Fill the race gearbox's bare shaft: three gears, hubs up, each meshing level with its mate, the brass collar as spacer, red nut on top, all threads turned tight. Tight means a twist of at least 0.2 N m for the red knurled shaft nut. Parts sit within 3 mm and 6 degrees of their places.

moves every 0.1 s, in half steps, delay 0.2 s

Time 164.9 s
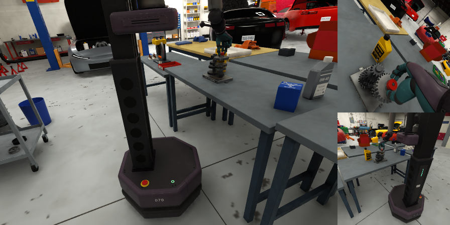C527 R576549535500600500568500574034t515522624i524571625m506572625r490540566l479539559e546411503

R527498498
R508498524
R478498544
R452498544
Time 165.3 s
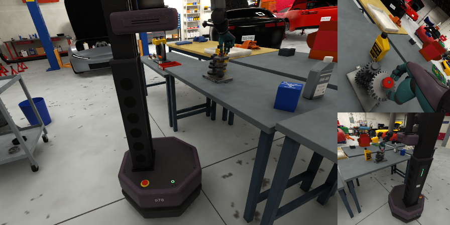C527 R579549533500600500568500573034t515522624i524571625m506572625r490540566l479539559e548411499

R438498533t504504500
R446498508t506508499
R467500473
R496500448t500501500
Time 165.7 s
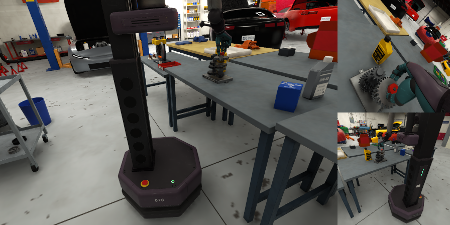C527 R574549539500600500568500574038t514519625i524571625m506572625r490540566l479539559e544411506

R528498438e528500457
R547498447
R558500461m499493499
R549500488m500493499
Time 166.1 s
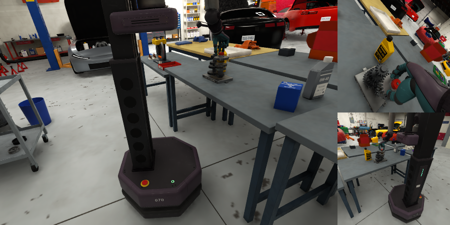C527 R572549535501600501567499574037t515523624i524571625m507578626r490540566l479539559e545410504

R530500522i499494500m500498500
R499498548i500498500m500501500
R469498559
R448498549i500501500
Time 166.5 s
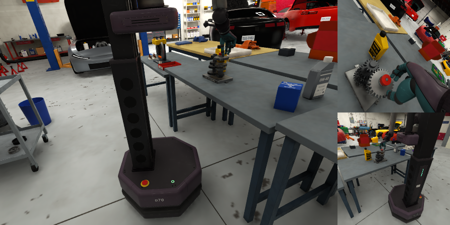C527 R581549531500600500568500574033t515522624i524572625m506570625r490540566l479539559e549411498

R437498532t505503500i500501500
R448498507t507508500
R469500472
R497498450t500501500
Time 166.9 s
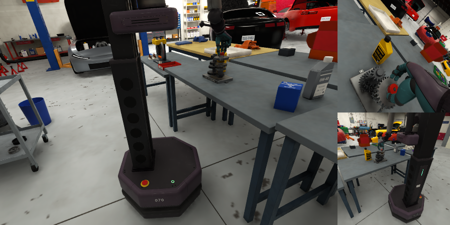C527 R574549539500600500568500574038t513519625i524571625m506572625r490540566l479539559e544411507

R526498439
R536498456
R527500490m499493499
R511500514i499496500m500493499
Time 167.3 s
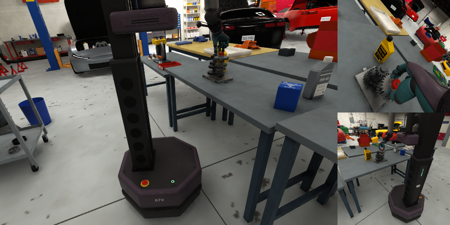C527 R572549535501600500567499574037t515523625i524572625m507578626r490540566l479539559e545410505

Ri499494499m500497499
R498498513m500500499
Ri500499500m500501500
Ri500501501
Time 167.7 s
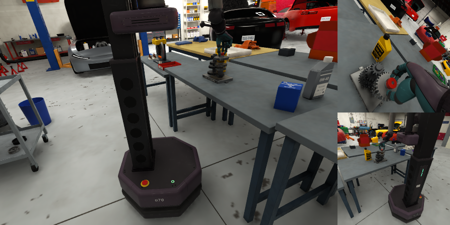C527 R576549534500600500568500574034t515522625i524572625m506570625r490540566l479539559e546411503

hold
Rt500505500i500495500m500495500
R499498498500504500500i500493500
R499498498500508500500t500506500i500493500m500495500
R499498498500510500500t500500499m500495500
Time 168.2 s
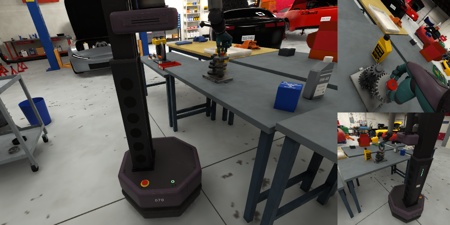C527 R576549535500600500568500574032t515523625i524570626m506570625r490540566l479539559e546411503

R499498498500508500500t501509498i499495499m500497499
R498500497500506500500t502525492i498488496m500490496r500500498l500500498
R498498497500506500500t504539484i497481493m499484492r500500497
R498498497500508500500t505541481i497479491m499481491l501500497
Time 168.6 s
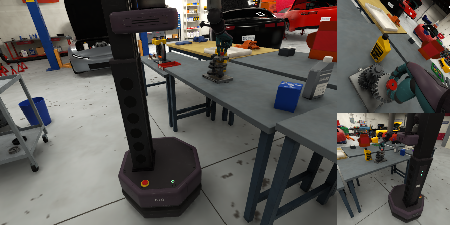C527 R576549535500600500571500570026t515525624i524565626m506566626r490540566l479539559e545411505

R499498498500510500500t505541481i497478491m499480491r500500497
R501498497500516500500r500500497l501501498
R501498497500520500500i496480492l501501498
R499498498500526500500r500500497l500500498
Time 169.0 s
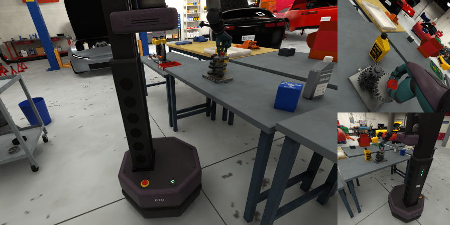C527 R575549535500600500574500568022t515528624i525563625m506566625r490540562l479539556e544411507

R499498498500528500500l500500498
R499498498500532500500
R499498498502534499500r500501498l500501498
R499498498501536497500
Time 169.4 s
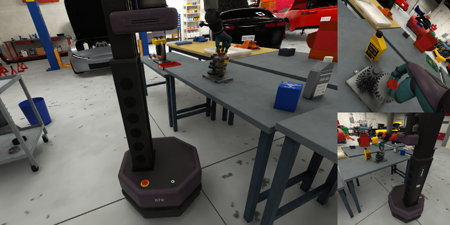C527 R575549535500600500582500558022t515528624i524563625m506566625r490540559l479540554e540411512

R499498498499536498500
R499498498500536500500r499501499l500501499
R499498498500536500500
R498498497500538500500e443510552
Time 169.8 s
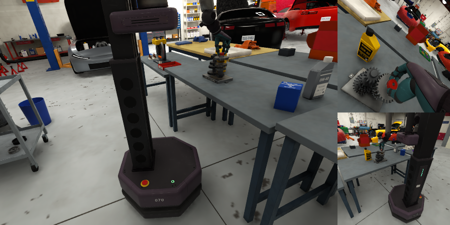C527 R576549535500600500592500540022t516528624i524563625m506566625r490541557l479541552e534411519

R498498497500538500500t504540481r500501499
R498498497500538500500
R498498497500536500500
R498498497500536500500
